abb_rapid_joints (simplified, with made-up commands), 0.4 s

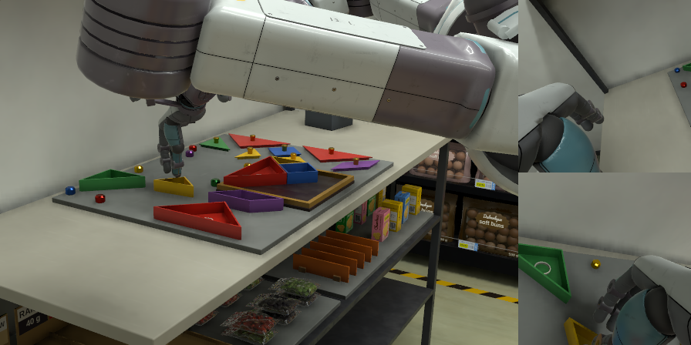R joints -38 121 45 106 59 -76 113, 728 -466 67, -1 0 -100, 51 -86 0, 14, tips 21 41 153, 34 75 154, 9 75 154. L joints 128 27 -79 122 70 -101 91, 597 -63 325, 0 0 -100, -100 0 0, 119, tips 22 14 152, 30 -130 154, 6 -130 154. Torso joints 444. Camera 279 1070 549, 15 -94 -30, -99 -17 2
T_ROB_R: MoveAbsJ [-38.0,120.9,44.7,106.0,59.2,-75.5,112.9], v10, fine, tool0;
T_ROB_R: g_MoveTo 14.1;
T_ROB_R: Set_thumb [21.4,40.7,152.7];
T_ROB_R: Set_index [34.0,75.4,154.4];
T_ROB_R: Set_middle [9.4,74.8,154.2];
T_ROB_L: MoveAbsJ [127.9,26.7,-79.3,122.0,69.8,-100.6,91.2], v10, fine, tool0;
T_ROB_L: g_MoveTo 119.0;
T_ROB_L: Set_thumb [21.5,13.6,151.9];
T_ROB_L: Set_index [29.9,-129.6,153.6];
T_ROB_L: Set_middle [5.8,-130.2,154.5];
Set_torso [443.6];

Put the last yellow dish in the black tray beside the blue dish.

T_ROB_R: MoveAbsJ [-38.6,120.8,44.5,105.9,58.6,-74.9,113.6], v20, fine, tool0;
T_ROB_R: g_MoveTo 14.3;
T_ROB_R: Set_thumb [21.5,40.5,152.8];
T_ROB_R: Set_middle [9.5,74.6,154.2];
